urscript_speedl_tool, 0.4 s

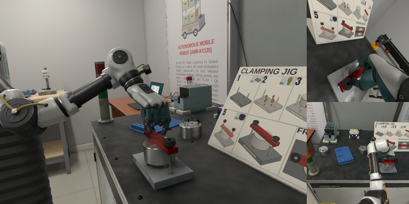R -5 191 572, 0 100 0, 80 0 -61, 16, tips 14 27 123, 15 73 125, 6 43 74, -10 40 66, -21 39 59. Base. Camera 282, -1 19 98, 100 6 0

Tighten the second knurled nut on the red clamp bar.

speedl(in_tool([0.043, -0.081, -0.001, 0.00, -0.01, -0.27]), a=5)
rq_move(196)
set_thumb([0.005, -0.014, 0.003])
set_index([0.000, 0.000, 0.000])
set_middle([0.000, 0.000, 0.000])
set_ring([0.000, 0.000, 0.000])
set_little([0.000, 0.000, 0.000])
set_base([0.000, 0.000, 0.000])
